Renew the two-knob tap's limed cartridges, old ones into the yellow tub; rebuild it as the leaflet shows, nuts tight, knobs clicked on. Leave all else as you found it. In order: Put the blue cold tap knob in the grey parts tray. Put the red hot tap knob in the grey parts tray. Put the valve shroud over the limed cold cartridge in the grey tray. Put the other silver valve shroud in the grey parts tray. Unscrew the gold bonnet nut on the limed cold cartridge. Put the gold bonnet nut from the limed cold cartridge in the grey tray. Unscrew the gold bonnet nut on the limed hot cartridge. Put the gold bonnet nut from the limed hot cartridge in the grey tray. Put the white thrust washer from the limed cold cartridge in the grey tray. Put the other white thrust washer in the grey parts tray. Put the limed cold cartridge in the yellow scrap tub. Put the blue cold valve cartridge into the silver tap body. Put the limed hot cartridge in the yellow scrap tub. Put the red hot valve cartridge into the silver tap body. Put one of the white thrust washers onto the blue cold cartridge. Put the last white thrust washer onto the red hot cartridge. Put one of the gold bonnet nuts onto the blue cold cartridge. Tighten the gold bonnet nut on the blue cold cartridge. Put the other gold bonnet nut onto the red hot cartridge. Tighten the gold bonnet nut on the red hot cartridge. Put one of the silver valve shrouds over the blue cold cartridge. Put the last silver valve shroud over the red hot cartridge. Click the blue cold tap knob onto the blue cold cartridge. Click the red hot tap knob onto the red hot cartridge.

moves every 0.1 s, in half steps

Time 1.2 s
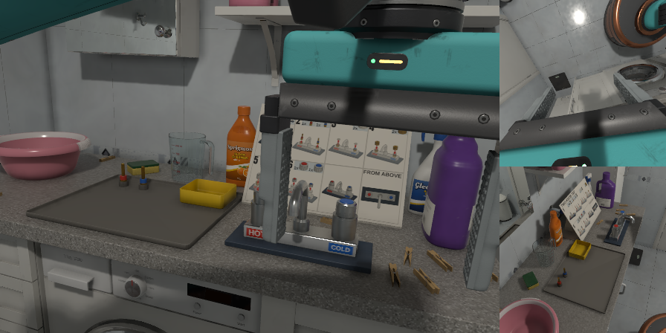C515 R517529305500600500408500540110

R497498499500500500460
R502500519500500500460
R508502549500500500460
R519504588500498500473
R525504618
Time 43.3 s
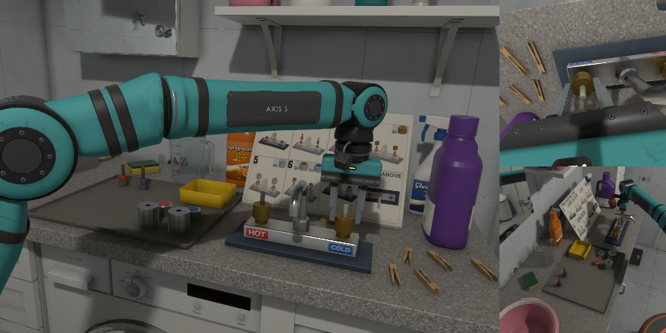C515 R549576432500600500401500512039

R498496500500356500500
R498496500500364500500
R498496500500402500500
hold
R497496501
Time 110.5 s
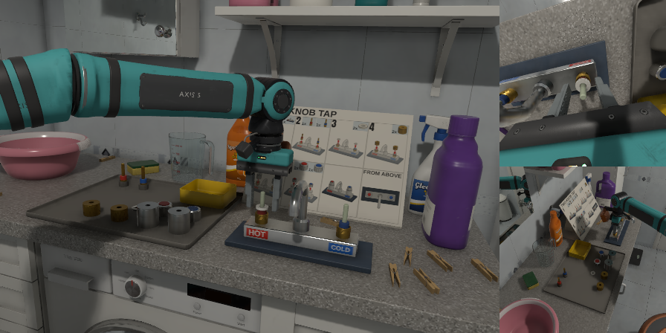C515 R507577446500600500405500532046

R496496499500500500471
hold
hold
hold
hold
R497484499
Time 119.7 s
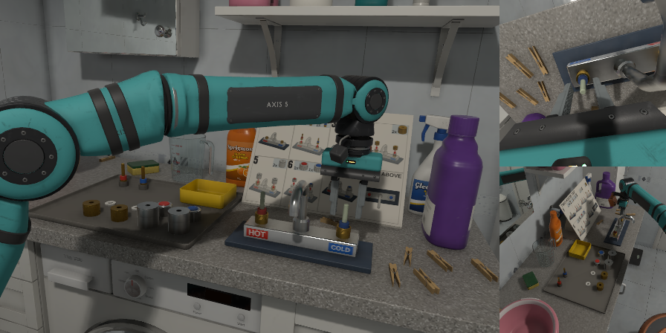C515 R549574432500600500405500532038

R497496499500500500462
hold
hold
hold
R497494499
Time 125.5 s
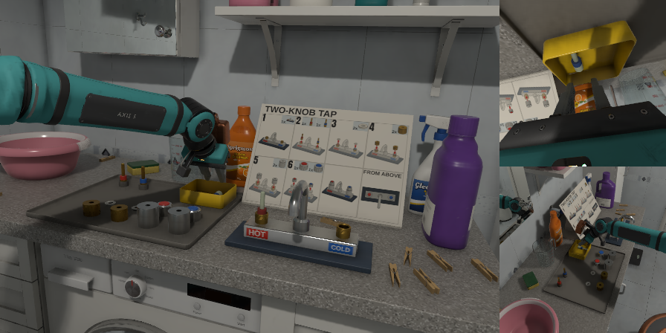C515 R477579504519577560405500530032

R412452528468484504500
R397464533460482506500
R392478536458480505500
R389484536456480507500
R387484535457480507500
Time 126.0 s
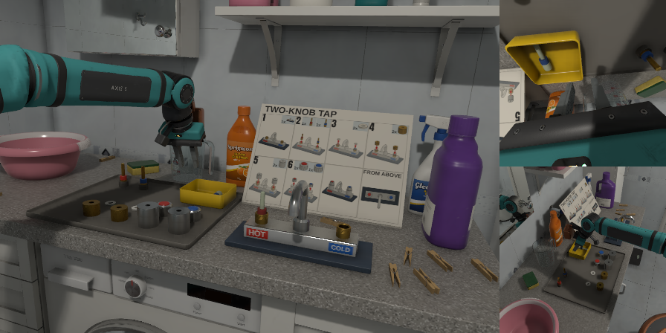C515 R455572511510592538401503517032

R388486535457480508500
R388486534457480507500
R387488534457480507500
R387492535458480506500
R390500535460482507500
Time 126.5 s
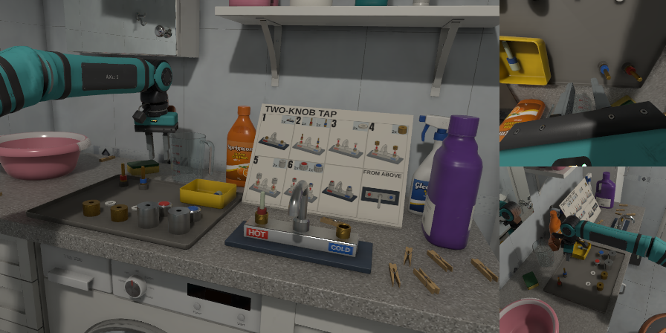C515 R433570518502600510400502502032

R407516531472486505500
R428528525
R456526514
hold
hold
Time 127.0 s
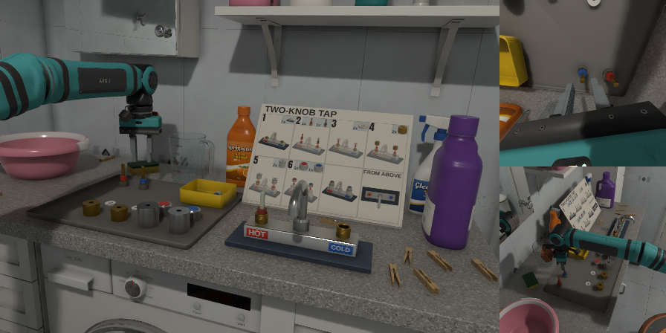C515 R421574522501600500400501497032

hold
hold
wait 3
R502500496
hold
hold
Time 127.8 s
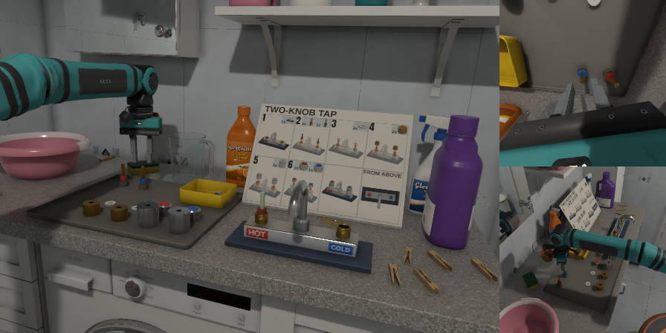C515 R421574522500600500400500497032

hold
R500496498
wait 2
R500502498
R502510498
R502526498
R502538498
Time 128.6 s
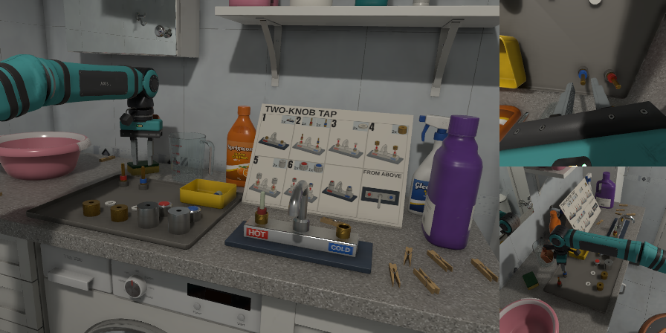C515 R421577522500600500400500497032

R500544498
R500540498
R500526498
hold
hold
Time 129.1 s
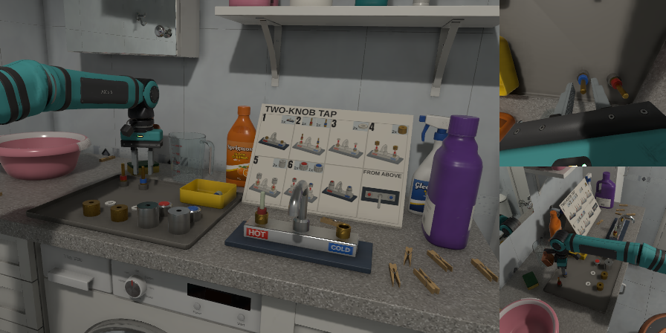C515 R422584522500600500400500497032

hold
hold
R498498498500500500468
hold
hold
hold
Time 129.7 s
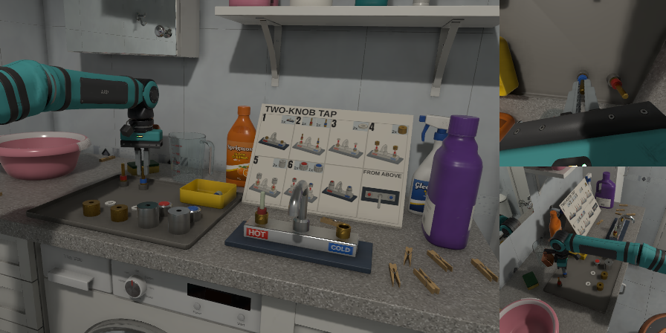C515 R421584522500600500400500497009

R500480498
R500450498
R500414498
R500382496
R518376484500502500500
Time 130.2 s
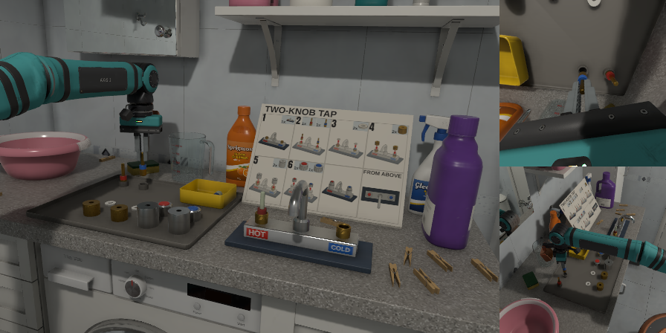C515 R421570522500600500400500497009

R553386461500504500500
R590412434500508500500
R618436414500510500500
R629454405500510500500
R633464401500510500500
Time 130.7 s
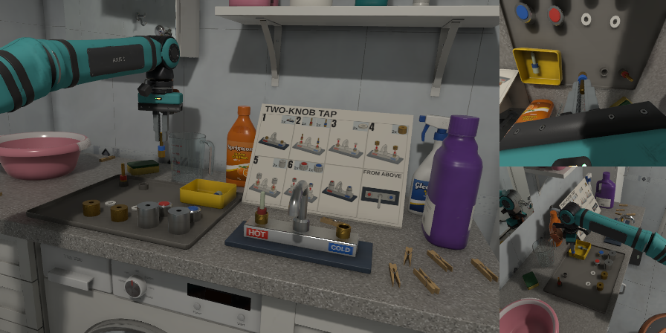C515 R438555511500600500400500502009

R636468401500508500500
R637470401500510498500
R637470401498510498500
R636468400498510498500
R637468399498508498500
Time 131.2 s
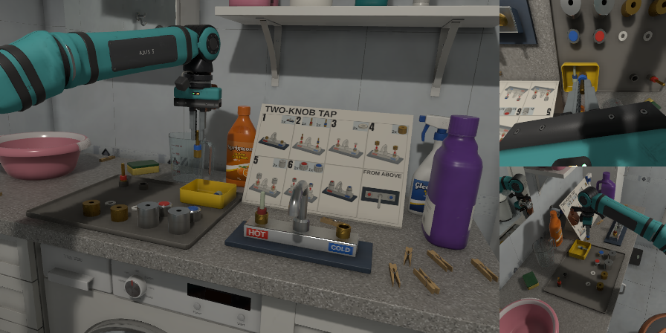C515 R468549489500600500400499510009

R636468401500508498500
R637470400500510498500
R636470400500510498500
R637470400500510498500
R635470402498510498500
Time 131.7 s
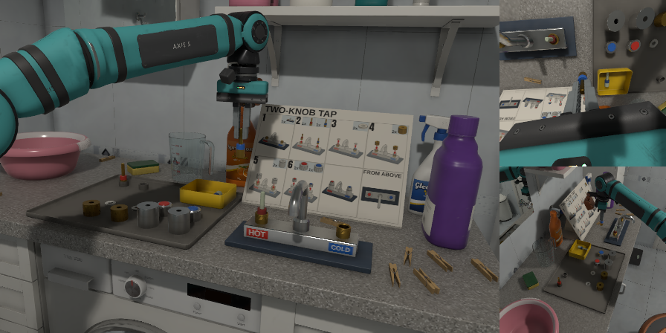C515 R494544471500600501401500515009

R635470402498510500500
R636470402498510498500
R636470401500508498500
R635470402500508498500
R635474402500510498500
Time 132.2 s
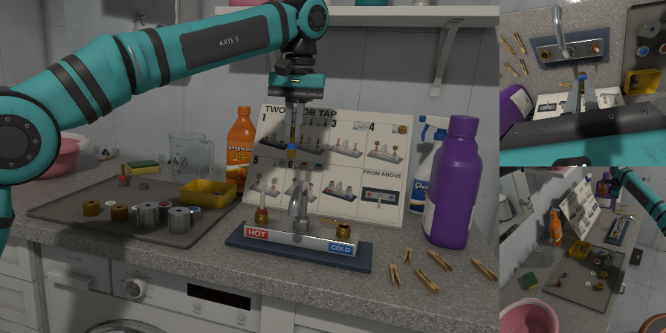C515 R521538452500600501402500522009

R634484401498510500500
R626512406498510500500
R609556419498510500500
R581598441499510498500
R546630464499510498500
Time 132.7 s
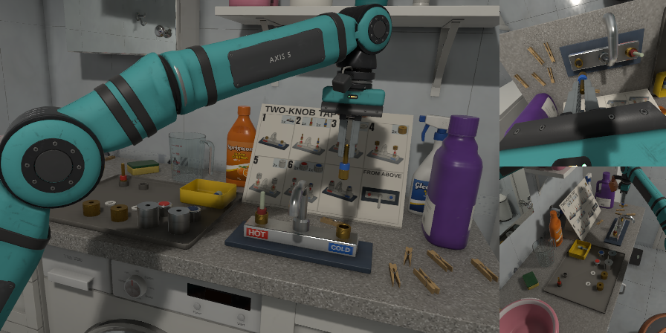C515 R547546433499600500404499529009

R520634484
R503616495499504498500
R497582499
hold
hold
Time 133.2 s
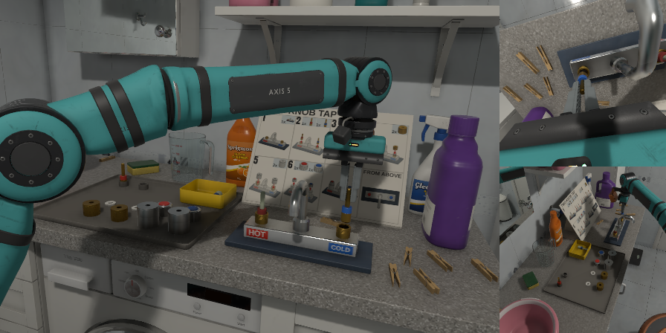C515 R549565432500600500405500532009

hold
R496498499
hold
hold
R496502499
R496508499
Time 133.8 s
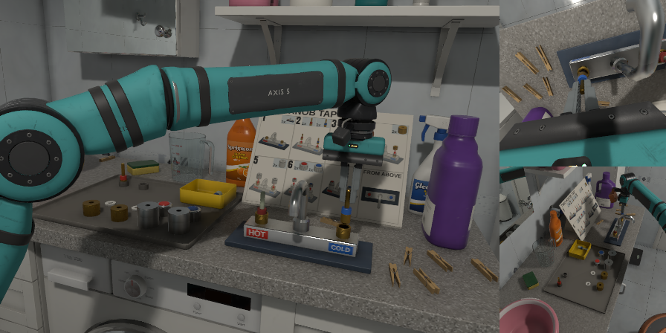C515 R549566432500600500405500532009

R496520501
R498530501
R498534501
R497534499
R497524499
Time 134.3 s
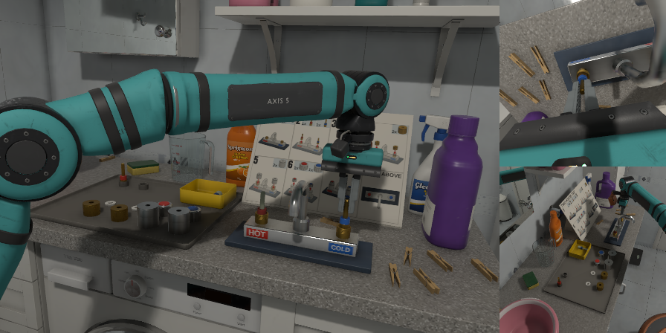C515 R549572432500600500405500532009

hold
hold
hold
R497498499500500500523
hold
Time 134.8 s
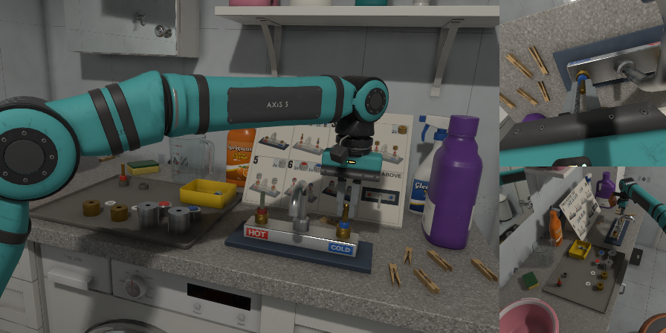C515 R549574432500600500405500532012

hold
hold
R497488499
R497478499
R497462499
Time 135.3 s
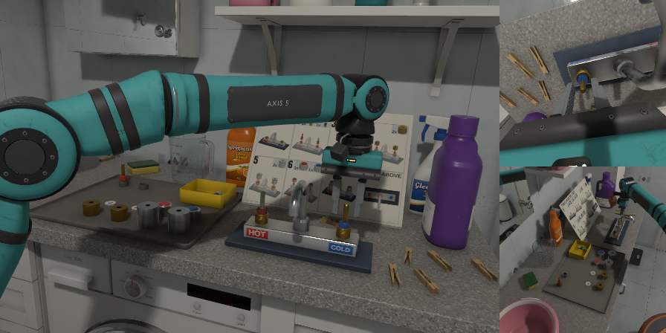C515 R549573432500600500405500532032

R497448499
R492424501
R484398503
R463382510
R435382520
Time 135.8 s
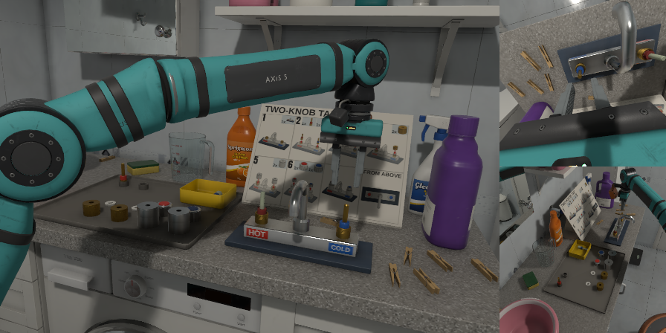C515 R546555433500600500405500532032

R405406530
R379434536
R367468543
R361494544
R369524542
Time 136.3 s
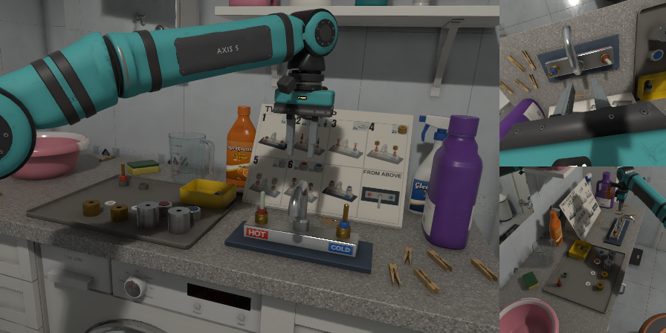C515 R522546441500600500405501532032

R384558537
R410588526
R442606517
R467606509
R486592503
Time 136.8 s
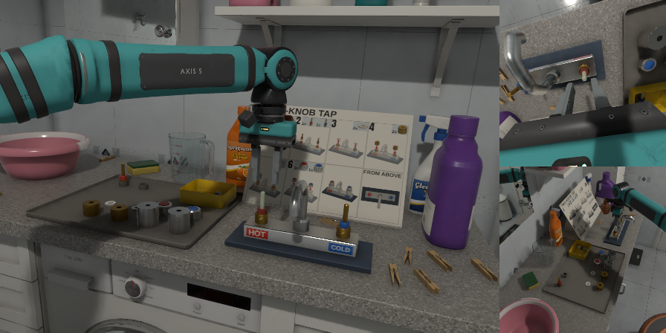C515 R508564446500600500405500532032

R494572500
R496552499
R497532499
R497516499
hold
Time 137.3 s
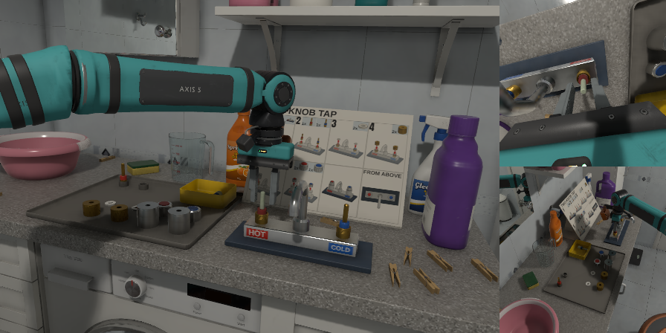C515 R507574446500600500405500532032

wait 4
R496496499
hold
hold
R496496499500500500468
hold
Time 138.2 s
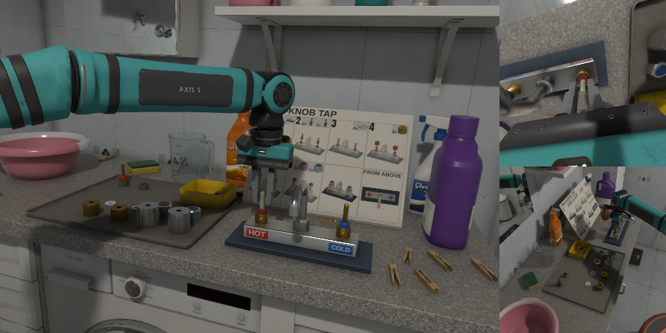C515 R507574446500600500405500532010

hold
hold
R497480499
R497452499
R485430518508500497500
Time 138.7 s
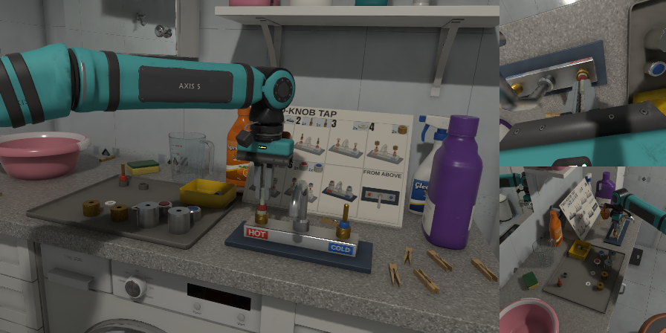C515 R507570446500600500405500532009

R461428553519500494500
R436442593530500490500
R419464618540500487500
R413482630544500485500
R410494634547500484500
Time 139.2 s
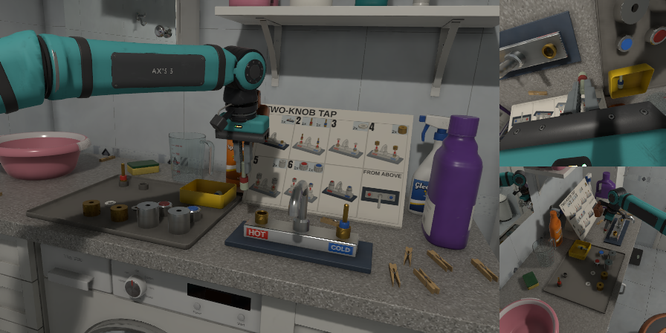C515 R494561466508597522405500532009

R408496634549498483500
R408498634550498485500
R408498634550498485500
R409502633550500486500
R413512626544500486500
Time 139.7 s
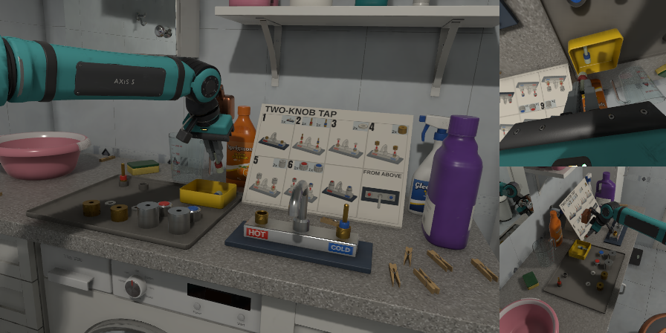C515 R476561493517584552405500531009

R419534613532500489500
R437548584
R462552551
R484540520
R493522504
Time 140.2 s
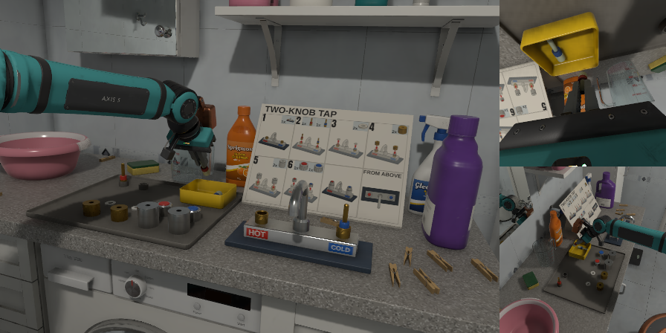C515 R467570507520577561405500531009

R497510499502500499500
hold
R499498498
hold
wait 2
R497502499
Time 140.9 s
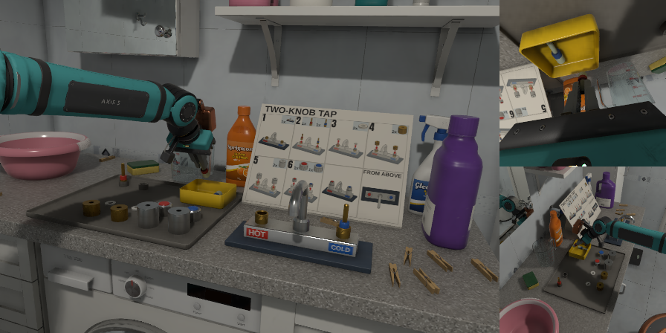C515 R467571507520577561405500531009

R497508499
R497522499
R497536499
R497546499
R497552499
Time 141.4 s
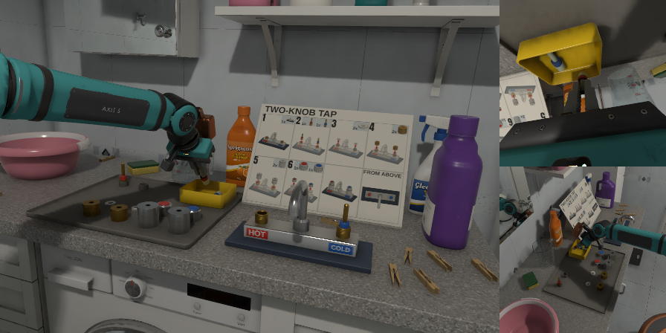C515 R467577507520577561405500531009

R497544499
R499536496
hold
R499508498
hold
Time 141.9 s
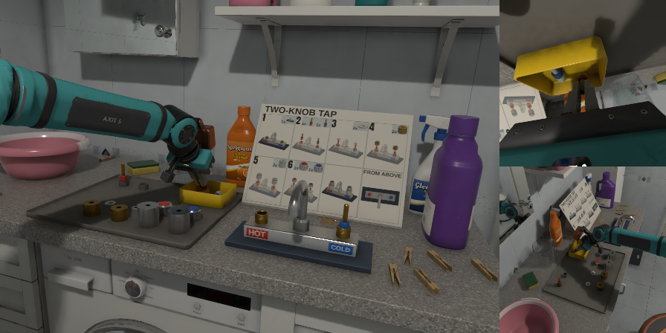C515 R467583507520576561405500531009

hold
hold
hold
R497496499500500500523
hold
hold
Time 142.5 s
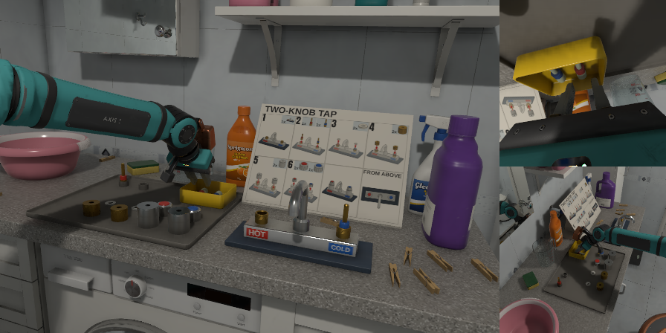C515 R467583507520577561405500531032

R499496498
R499488498
R499470498
R480452504494500502500
R450442514485500505500
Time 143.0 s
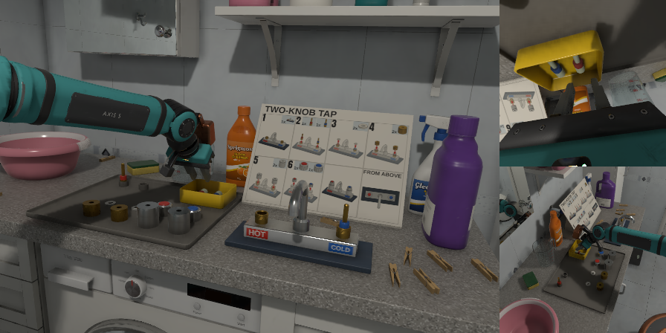C515 R466579507520577560405500531032

R416446526473500509500
R394458535464500512500
R380472539460500513500
R376480541458500514500
R372484540456500514500
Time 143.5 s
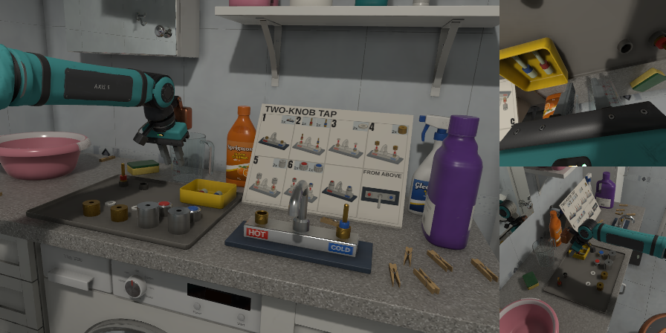C515 R444572515513591539405500531032

R372486540456500514500
R372486538456500514500
R372488538457500516500
R372490538459500516500
R374496540463500515500
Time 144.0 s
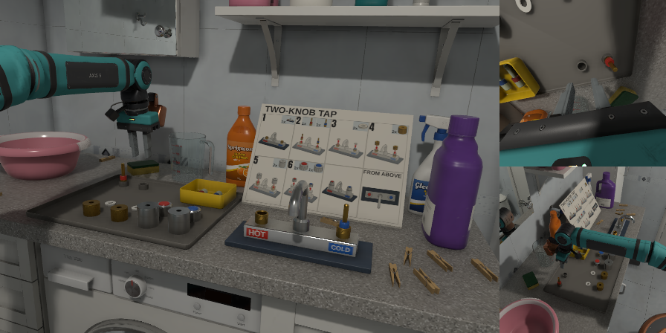C515 R418570523504599510405500532032

R390508537472500510500
R415524529
R445528518
R471520508497500503500
hold
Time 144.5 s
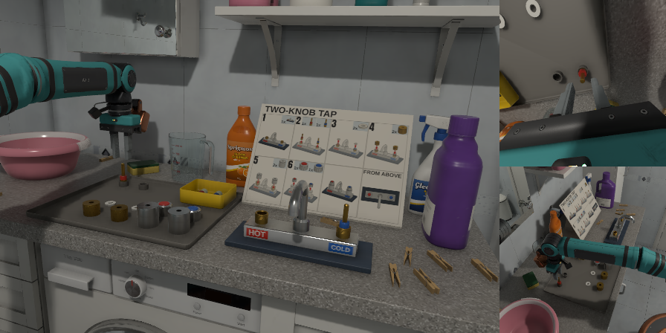C515 R404574528501600500405501532032

hold
hold
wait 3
R503498497
hold
hold
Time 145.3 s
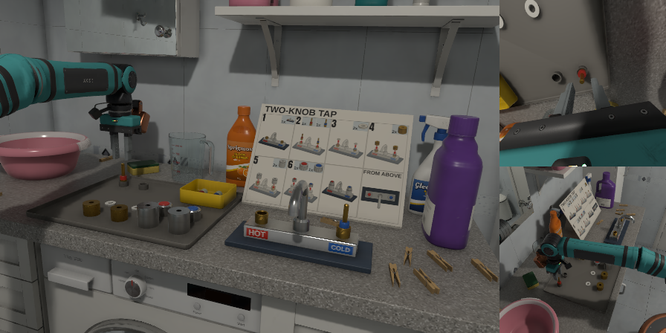C515 R404574528500600500405500532032

hold
R501496497
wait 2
R501502497
R503510497
R503526495
R501538496
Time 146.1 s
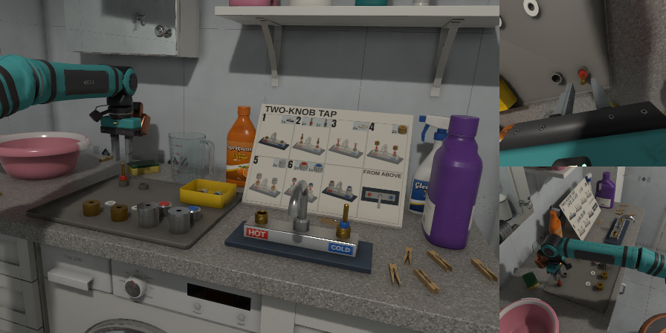C515 R405577528500600500405500532032

R501544496
R499540498
R501526497
hold
hold
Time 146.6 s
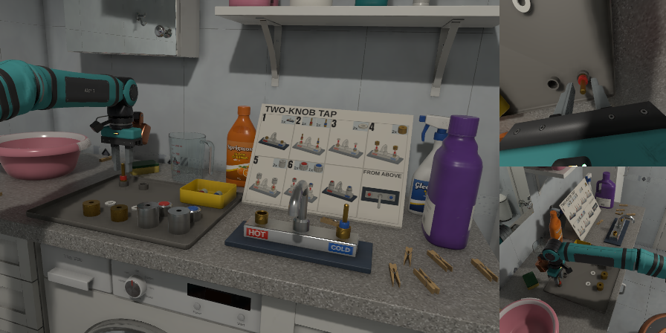C515 R405583528500600500405500532032

hold
R499498498502500499468
hold
hold
hold
R501494497
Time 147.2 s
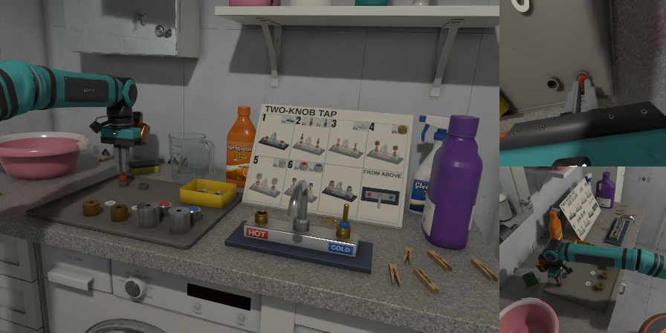C515 R405583528500600500405500532009

R501476497
R501452497
R501424497
R506406494
R536408469
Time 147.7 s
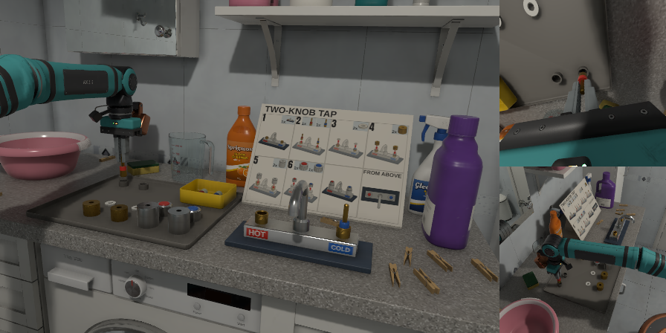C515 R405574528500600501405500532009

R575420439
R609444411
R629466394
R635482387
R637490387
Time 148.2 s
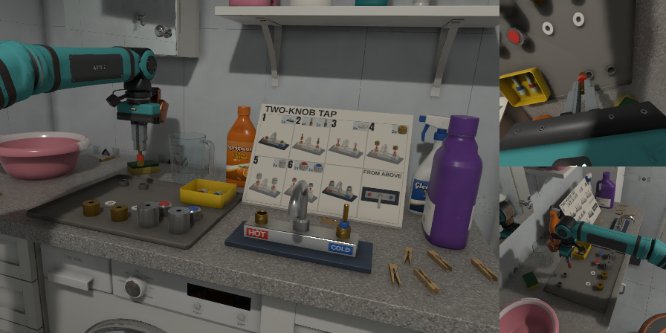C515 R422563514500600501405500532009

R637490387
R638490389
R637492387
R639492386
R639492386
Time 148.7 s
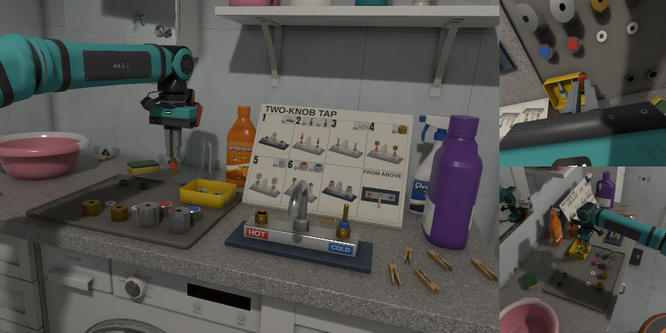C515 R453562490500600501405499532009

R639490386
R638490389
R637490387
R637492387
R637494387
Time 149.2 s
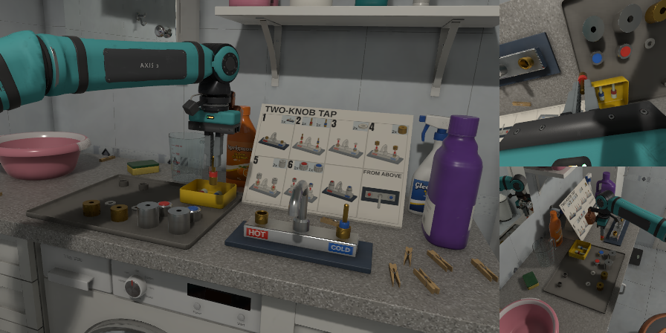C515 R481560467499600501405499532009

R636498389
R628506396
R604522415
R575534439
R539530466
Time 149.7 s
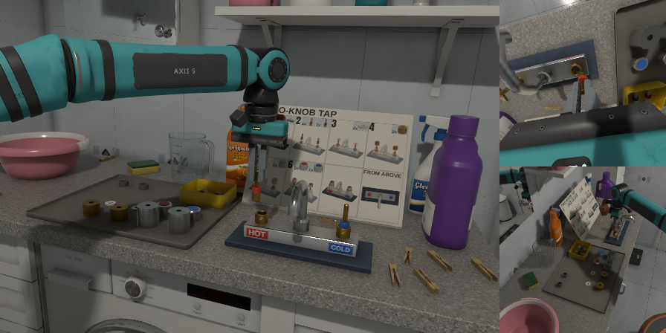C515 R505563448500600501405499532009

hold
R503504495
hold
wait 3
R496498499
hold
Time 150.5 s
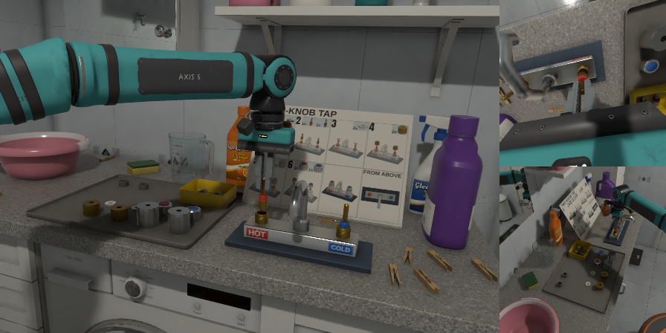C515 R507566446500600500405500532009

hold
R496496501
hold
hold
R497502499
R497508497
